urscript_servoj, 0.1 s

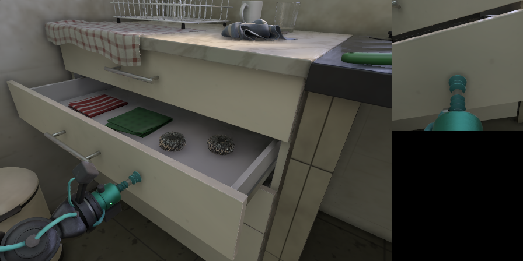R joints -64 70 17 17 -55 33 50, 264 625 32, 0 100 0, 100 0 0, 40. Torso joints 238. Camera 569 399 337, -51 72 -47, 80 60 3
servoj([-1.1111, 1.2196, 0.017, 0.017, -0.9614, 0.5713, 0.8796])
rq_move(0)
set_torso([0.238])

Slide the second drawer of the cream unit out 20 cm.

servoj([-1.1046, 1.2172, 0.015, 0.015, -0.9664, 0.5778, 0.8827])
